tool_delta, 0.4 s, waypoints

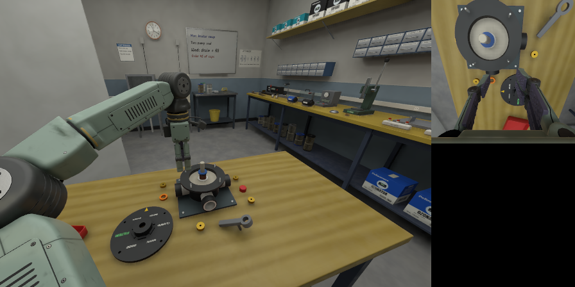R -113 277 444, 0 100 -1, 29 -1 -96, 50. Base. Camera 468, 0 43 90, 100 0 0

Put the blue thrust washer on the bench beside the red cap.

R574459519501500500500 B500500500
